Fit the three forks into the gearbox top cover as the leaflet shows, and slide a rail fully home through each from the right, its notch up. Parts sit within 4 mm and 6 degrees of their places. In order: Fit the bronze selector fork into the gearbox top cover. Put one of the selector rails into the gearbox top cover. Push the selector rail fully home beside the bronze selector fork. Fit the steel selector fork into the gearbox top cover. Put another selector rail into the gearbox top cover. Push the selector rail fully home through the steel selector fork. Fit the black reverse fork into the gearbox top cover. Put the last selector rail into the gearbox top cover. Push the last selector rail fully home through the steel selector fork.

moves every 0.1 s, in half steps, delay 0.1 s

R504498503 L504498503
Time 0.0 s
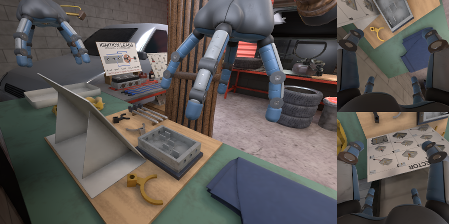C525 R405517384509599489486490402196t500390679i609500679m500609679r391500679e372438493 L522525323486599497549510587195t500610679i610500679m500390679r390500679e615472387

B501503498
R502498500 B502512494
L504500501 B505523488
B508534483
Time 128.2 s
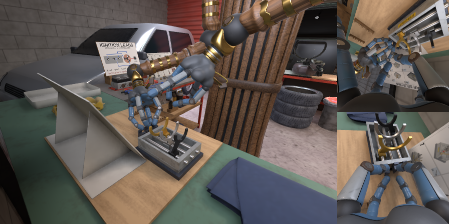C525 R480580389529562427407536493033t500474678i527500679m500527679r474502678e554498465 L505548380441580510561553441016t500518679i646500658m500482679r354500657e607443304

R500494500t500499501
R499486504t500499501r500497501
R490476510
R480470521r501498500
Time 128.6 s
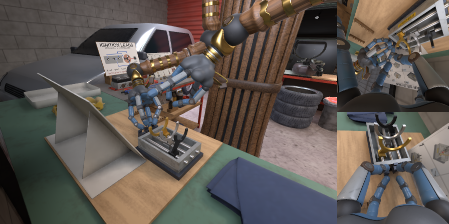C525 R480578389529562428407536493034t500474679i527500679m500527679r472500679e554498465 L505548380441580510561553441016t500518679i646500658m500482679r354500657e607443304

R471472537r501501499
R466478549
R478488532
R494496511
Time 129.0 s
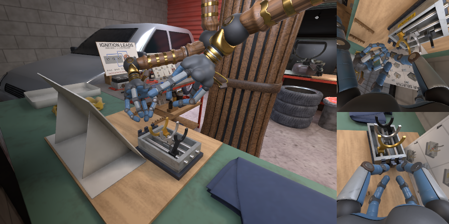C525 R474573396529563427407535494034t500473679i527500679m500527679r474500679e552498465 L505548380440580510561553441016t500518679i646500658m500482679r354500657e608443304

hold
hold
hold
hold
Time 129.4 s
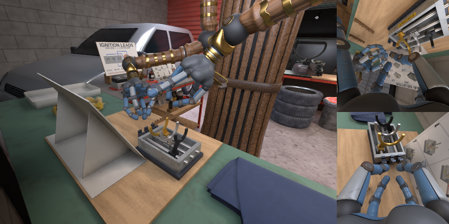C525 R473572398529562427407535493034t500473679i527500679m500527679r474500679e551498465 L505548380441580510561553441016t500518679i646500658m500482679r354500657e607443304

hold
R498492510t500495500i505500500m500505500r494500500 L510496500t500505500m500495500
R494482519t500489500i511500500m500511500r489500500 L521490496t500511500m500489500
R490464531t500484500i516500500m500516500r484500500 L536484493t500515500m500484500
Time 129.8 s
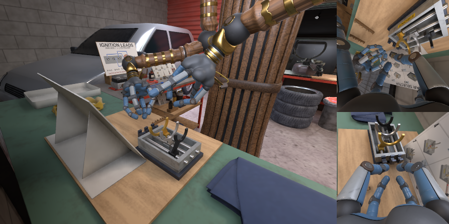C525 R472571399529562427407536493039t500471679i529500679m500529679r471500678e551498465 L506547380441580510561553441020t500521679i646500658m500481679r354500657e608443304

R486446542t500483500i518500500m500518500r482500500 L547478488t500517500m500482500
R483430550t500487500i514500500m500514500r486500500 L553474488t500517500m500481500
R480418551 L557474488t500516500m500482500
R479412555 L555476488t500511500e544474480
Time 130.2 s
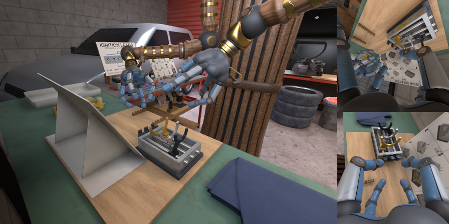C525 R468558409528563427407535494076t500452679i547500679m500548679r453500678e551498466 L516542377440580510561553441062t500541679i646500658m500460679r354500657e617440300

R480414553 L549480489
R485434538 L532486494
R489456524 L517492497
R492468519 L508496500
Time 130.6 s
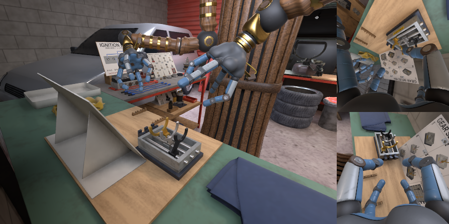C525 R465542418528563428407535494080t500450679i549500679m500550679r451500678e549498466 L525538375440580510561553441080t500550679i646500658m500451679r354500657e626436297

R492470519 L508496500
R492468519e485502515 L508496500
R495470517e486500530
R497474516e488500530
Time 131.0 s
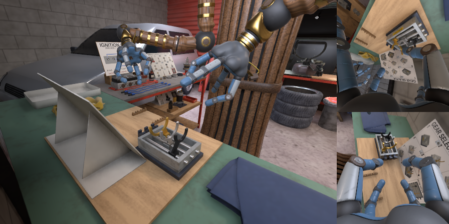C525 R463535422529563428407535494080t500450679i549500679m500550679r451500678e546499467 L526538374440580510561553441080t500550679i646500658m500450679r354500657e628435296

R498484512e490500519
R499494504
hold
hold
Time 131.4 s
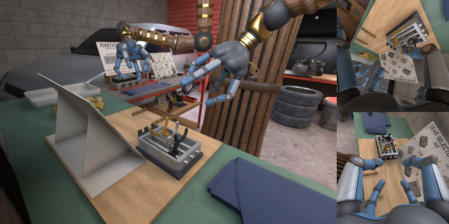C525 R462533424529562427407535493080t500450679i549500679m500550679r451500678e545499472 L526538375441580510561553441080t500550679i646500658m500450679r354500657e628435296

hold
R502498502
hold
L502500502
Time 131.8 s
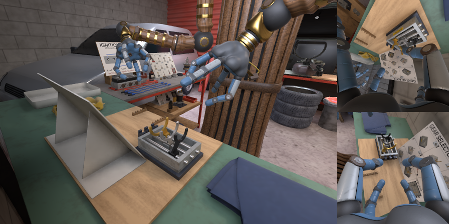C525 R462533424529562427407536493080t500450679i549500679m500550679r451500678e545499472 L526538375441580510561553441080t500550679i646500658m500450679r354500657e628435296

hold
hold
L502498502
hold
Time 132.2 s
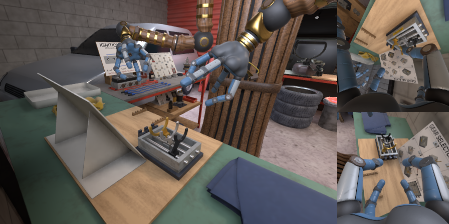C525 R462533424529562427407536493080t500450679i549500679m500550679r451500678e545499472 L526538375441580510561553441080t500550679i646500658m500450679r354500657e628435296

done
